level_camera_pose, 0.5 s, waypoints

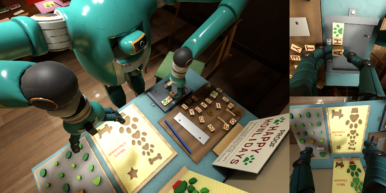R -145 399 126, 0 100 0, 78 0 63, 126, tips 0 -75 146, 12 74 147, -12 74 147. L 131 596 395, -1 100 0, -63 0 78, 26, tips 0 22 146, 12 -21 147, -12 -21 147. Base. Camera 664, -2 85 53, 100 3 0
R464600281500600500578500563126t500500500i500500500m500500500 L533649349499600500437500578026t500500500i500500500m500500500 B500500500

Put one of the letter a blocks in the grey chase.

R464600282 L533655349499600500436500577011t500494498i500505499m500506499 B499500500
